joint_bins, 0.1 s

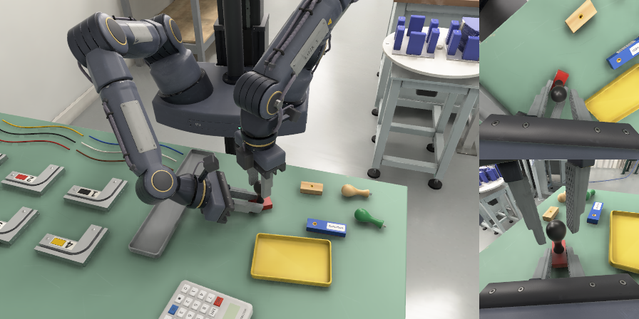R joints -10 69 7 73 40 61 57, 480 134 20, -35 80 -48, 92 40 -1, 24. L joints 0 35 16 98 -34 58 -13, 476 146 70, 0 0 -100, 73 68 0, 36. Torso joints 449. Camera 1052 233 658, -73 -16 -66, -18 98 -5

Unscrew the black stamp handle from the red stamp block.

128 128 128 128 128 128 128 0 134 130 136 128 123 131 88 83 128
